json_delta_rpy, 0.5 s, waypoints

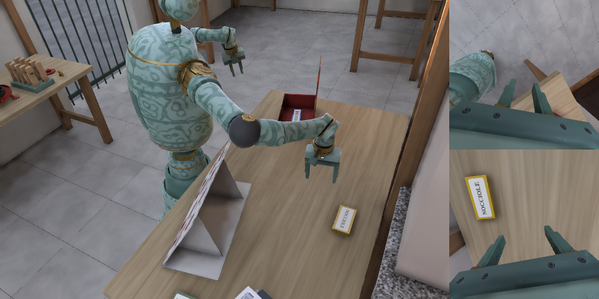R 372 -558 102, -2 -5 -100, -74 67 -2, 81. L 396 244 142, 17 -1 -99, 97 -18 17, 34. Base. Camera -170 -1258 978, 22 74 -64, 93 -36 -10

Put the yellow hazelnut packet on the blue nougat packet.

{"right": {"position": {"x": 18.6, "y": -136.7, "z": -12.0}, "rotation": {"roll": 2.8, "pitch": -0.7, "yaw": -8.6}, "grip": 0.78}, "left": {"position": {"x": 0.1, "y": 0.1, "z": -0.2}}, "base": {"forward": -0.1, "left": -0.1, "turn_left": 0.0}}
